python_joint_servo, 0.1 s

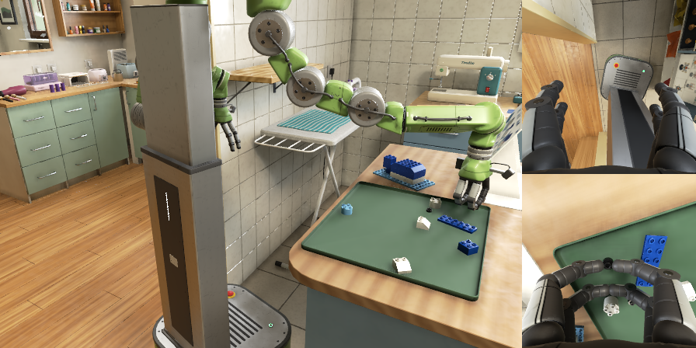R joints 55 34 27 31 143 112 -91, 405 -664 37, 0 -1 -100, -100 1 0, 10, tips 18 -14 131, 18 12 130, -18 7 128, -18 -6 128. L joints 1 -55 27 141 118 150 -143, 193 199 78, 0 1 -100, 18 -98 -1, 126, tips 18 74 147, 18 -74 147, -18 -74 147, -18 74 147. Torso joints 758. Base. Camera -705 -986 549, 63 68 -38, 73 -69 -1
right.servo_j([0.960, 0.597, 0.466, 0.546, 2.501, 1.953, -1.588])
right.gripper.move(0.010)
right.move_thumb(0.018, -0.014, 0.131)
right.move_index(0.018, 0.012, 0.130)
right.move_middle(-0.018, 0.007, 0.128)
right.move_ring(-0.018, -0.006, 0.128)
left.servo_j([0.018, -0.955, 0.476, 2.459, 2.062, 2.613, -2.489])
left.gripper.move(0.126)
left.move_thumb(0.018, 0.074, 0.147)
left.move_index(0.018, -0.074, 0.147)
left.move_middle(-0.018, -0.074, 0.147)
left.move_ring(-0.018, 0.074, 0.147)
torso.move(0.758)
base.move(0.000, 0.000, 0.000)

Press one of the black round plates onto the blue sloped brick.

right.servo_j([0.918, 0.473, 0.573, 0.649, 2.419, 2.099, -1.321])
right.gripper.move(0.000)
right.move_thumb(0.018, -0.007, 0.128)
right.move_index(0.018, 0.001, 0.125)
right.move_middle(-0.018, 0.002, 0.126)
right.move_ring(-0.018, -0.002, 0.126)
left.servo_j([0.016, -0.954, 0.476, 2.459, 2.062, 2.614, -2.487])
